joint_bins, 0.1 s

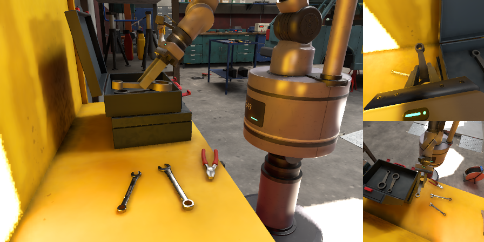R joints -5 25 129 -2 -20 10, 560 54 242, 68 10 -72, 14 -99 0, 25. Torso joints 102. Camera 601 823 410, -19 -91 -36, -98 20 0

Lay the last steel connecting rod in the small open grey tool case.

141 129 126 94 127 149 0 128
